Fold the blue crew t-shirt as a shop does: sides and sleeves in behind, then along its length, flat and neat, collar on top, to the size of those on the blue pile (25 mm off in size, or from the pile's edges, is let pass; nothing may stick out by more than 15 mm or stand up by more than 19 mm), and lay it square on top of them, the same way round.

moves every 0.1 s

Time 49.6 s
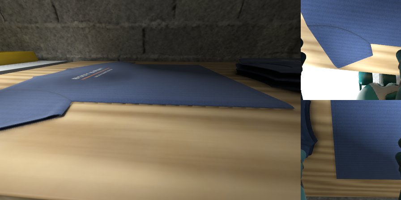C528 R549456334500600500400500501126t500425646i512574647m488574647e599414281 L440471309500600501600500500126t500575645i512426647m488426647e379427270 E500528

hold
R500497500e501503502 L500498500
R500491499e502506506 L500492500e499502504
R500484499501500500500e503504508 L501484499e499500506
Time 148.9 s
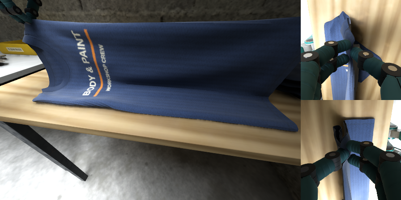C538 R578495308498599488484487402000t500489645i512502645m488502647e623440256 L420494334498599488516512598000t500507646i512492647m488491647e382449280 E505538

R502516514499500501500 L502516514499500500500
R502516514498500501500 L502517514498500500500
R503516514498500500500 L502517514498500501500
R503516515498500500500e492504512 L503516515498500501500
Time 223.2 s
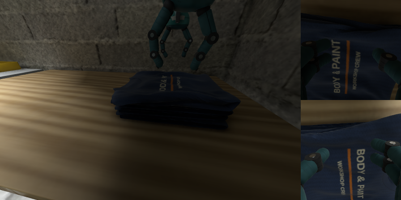C528 R516505308494600501402494517058t500460646i512535647m488536647e567449251 L526503368502600500598498482058t500540646i512465647m488465647e457452342 E545528

R511520500499500498500t500502500i500499500m500499500 L511521497500500501500t500498500i500502500m500502500
R509520499499500498500t500510499i500495500m500495500 L509520498500500502500t500490499i500505500m500505500
R507520499500500498500t500502500i500504500m500504500 L507520498t500500501i500495501m500495501
R506519499500500498500 L507519498
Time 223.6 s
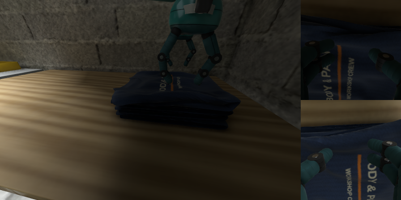C528 R520514308497600500402497518048t500466645i512531647m488531646e569454250 L531512367500600499598500482047t500534645i512469646m488469646e461456342 E545528

R504517499m500504500 L505517499501500500500t500503500
R502514500 L503515499t500501500i500498500m500498500e505503500
R502510500t500499500 L501511500
R501507500 L501506500500500500500
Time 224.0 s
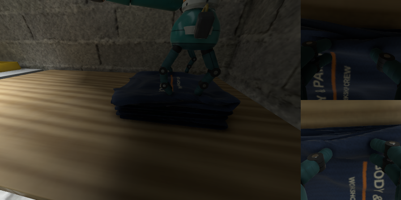C528 R522520308498600500402498517053t500464645i512535646m488535646e570457250 L532518367499600500598501482054t500536646i512465647m488465647e463458342 E545528

R500504499 L500505500
R500503500 L500503500
R501504500 L500504500
R500505500 L500505500
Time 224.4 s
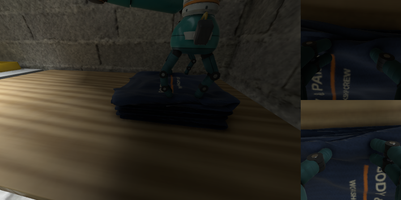C528 R522522308498600500402498517054t500464645i512535646m488535646e570459250 L532521367499600500598501482054t500536646i512465647m488465647e463459342 E545528

R500506500e499499501 L500506500
R500507500 L500506500
R500506500 L500507499
R500506500 L500506500
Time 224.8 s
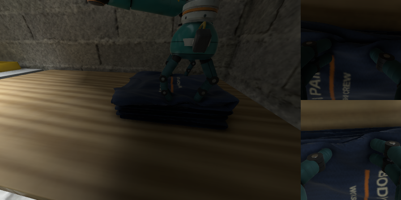C528 R522525308498600500402498517054t500464645i512535646m488535646e570459250 L532523367499600500598501483054t500536646i512465646m488465647e463460342 E545528

R500505500 L500505500
R500503500 L500503500
R500502500 Lt500501500
L501502500
Ri500501501
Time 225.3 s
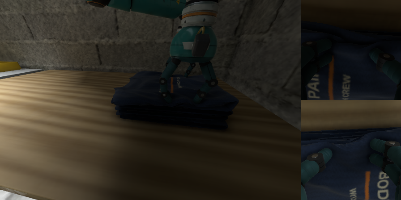C528 R522526308498600500402498517053t500464645i512535646m488535646e570459250 L532524367499600500598501482053t500536645i512465646m488465647e463461342 E545528

Rt500499501
Lt500502500
hold
Rt500498500m500501501
hold
Ri500502500
R500500501 L500499501i500499501
R500497500 L500496501t500502501
R500492500 L500492500
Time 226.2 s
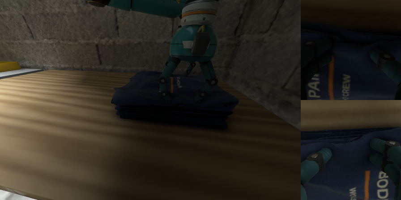C528 R522525308498600500402498517055t500463646i512535647m488535647e570459250 L532523367499600500598501482054t500536645i512465647m488465647e463460342 E545528

R500488500t500499500 L500489500
R500485500500500499500 L500486500
R500483500t500501500i500499500 L500483500t500499499i500501499
R499482501500500501500 L500482500
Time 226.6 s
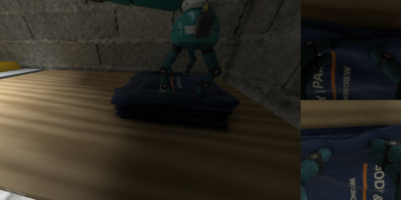C528 R522520308499600500402499518056t500463646i512536647m488536647e570456250 L532519367499600500598501482056t500538646i512464647m488465647e463458342 E545528

R499483501500500502500 L498482501
R497483501500500502500 L496483501500500499500
R494483501 L494483501
R492485501500500502500 L492484502499500499500
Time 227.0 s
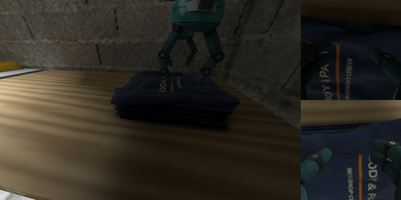C528 R520511308497600501402497518055t500463646i512535647m488536647e569453250 L531510367500600500598500482054t500537645i512465646m488465647e461454342 E545528

R491487501 L491486502499500499500
R492489501501500501500 L492489501
R493491501501500501500 L493490501
R495494501 L494493501500500499500
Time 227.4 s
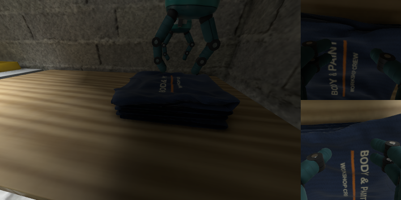C528 R517506308494600501402494517055t500463646i512535647m488536647e568450251 L527505368501600500598499482054t500537645i512465646m488465647e458452342 E545528

R496496501500500501500 L496496501
hold
hold
hold
B499501500
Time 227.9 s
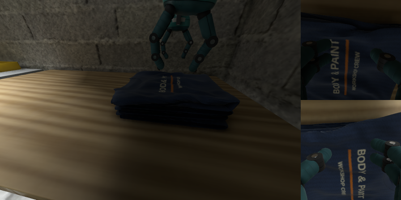C528 R516505309494600501402493517055t500463646i512535647m488536647e567450251 L526504368502600500598498482054t500537645i512465646m488465647e456451342 E545528

B496506500
B490514500
B485521500
B481527500
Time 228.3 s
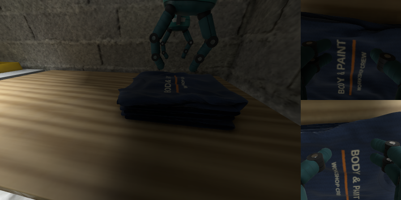C528 R516505309493600501402493517055t500463646i512535647m488536647e567450251 L526504368502600500598498482054t500537645i512465646m488465647e456451342 E545528

B478531500
B476532500
B476532500
L500499500 B478531500
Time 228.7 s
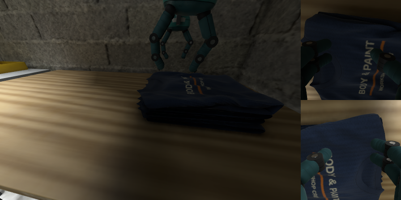C528 R516505309494600501402493517055t500463646i512535647m488536647e567450251 L526504368502600500598498482054t500537645i512465646m488465647e456451342 E545528

B480528500
B483524500
B488518500
B493510500
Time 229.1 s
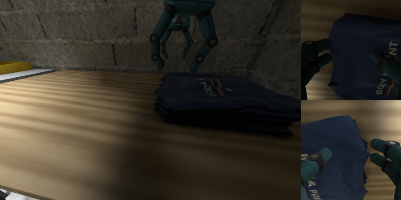C528 R516505309494600501402494518055t500463646i512535647m488536647e567450251 L526503368502600500598498482054t500537645i512465646m488465647e456451342 E545528

hold
hold
hold
hold
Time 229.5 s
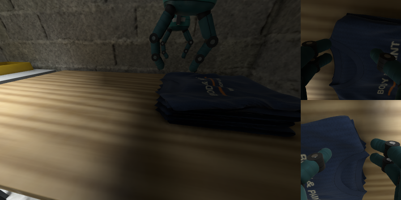C528 R516505309494600501402493518055t500463646i512535647m488536647e567450251 L526503368502600500598498482054t500537645i512465646m488465647e456451342 E545528

hold
hold
hold
R500501501t500502500i500498500m500498500 L499501500t500499500i500501500m500502500
R498503502500500499500t500503499m500497499 L498503500500500499500t500498500
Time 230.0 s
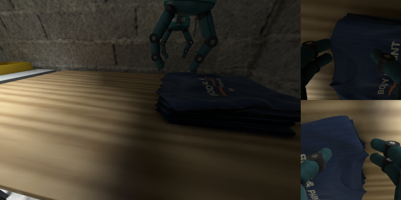C528 R516505309494600501402493518054t500464646i512535647m488535647e567450251 L526503368502600500598498482054t500536645i512465646m488465647e456451342 E545528

R496505503500500498500t500507499i500494499m500494499 L496505500t500493499i500505499m500505499
R495507505499500497500t500503499i500498499m500498499 L494507500499500498500t500498500i500502500m500502500
R495509507499500496500t500499501 L493510499499500497500t500494499i500506499m500506499
R494510508499500495500i500502500m500502500 L492511499500500497500t500502501i500499501m500499501
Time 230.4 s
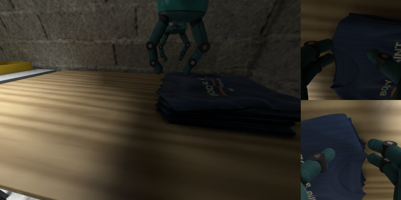C528 R514508311498600500402498518047t500468645i512532646m488532646e562451253 L524507368505600499598495482047t500532645i512468646m488469646e452453342 E545528

R493512508499500495500 L492512500500500497500
R492513508500500495500 L491512500499500497500
R492513508500500494500 L491513499499500497500m500498500
R493512508499500494500 L491512500499500497500
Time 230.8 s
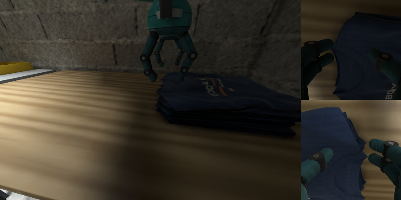C528 R511513314504600499402504518050t500465646i512533646m488533646e553453256 L521511368509600498598491482049t500534646i512468647m488468647e446454342 E545528

R493512508499500495500 L491512500499500497500
R493511508500500496500 L492511500500500497500
R494509507500500496500 L493510499500500497500
R495508506500500496500 L494508500
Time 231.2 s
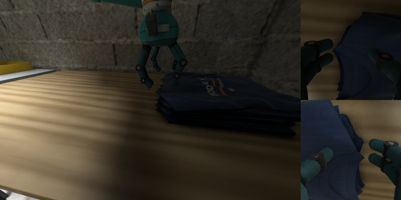C528 R509518317512599498402512518051t500465646i512533646m488533646e544455258 L517516368513599498598487482050t500534646i512467647m488467647e440456342 E545528

R496506504500500497500 L496506500499500499500
R498504502 L497504500499500499500
hold
hold
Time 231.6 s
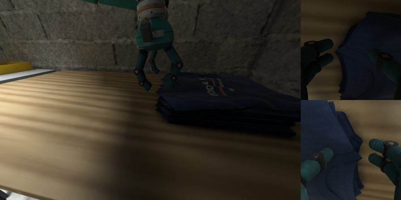C528 R507520319515599498403515518051t500465646i512533646m488533646e540456259 L516518368515599497597485482050t500534646i512467647m488467647e438456341 E545528

R500500500
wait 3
R499500500
hold
hold
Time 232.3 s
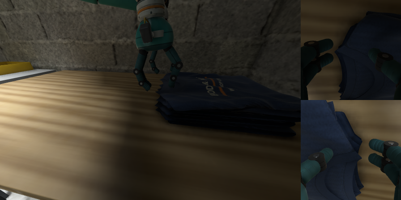C528 R507520319515599498403515518051t500465646i512533646m488533646e540456259 L516518368515599497597485483050t500534646i512467647m488467647e438456341 E545528

hold
R500502501 L500502500
R500504501499500499500 L499504499500500499500
R499507502 L499507499
R499508503500500499500 L499509499500500499500
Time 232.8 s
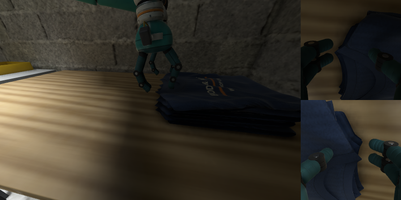C528 R507522319516599497403516517051t500465646i512533646m488533646e538458259 L516520367516599497597484483050t500534646i512467647m488467647e438457341 E545528

R500510504500500499500 L499512498500500499500
R500511504500500499500 L498512498500500499500
R499510503500500498500 L498511498500500498500
R499509503 L498510498
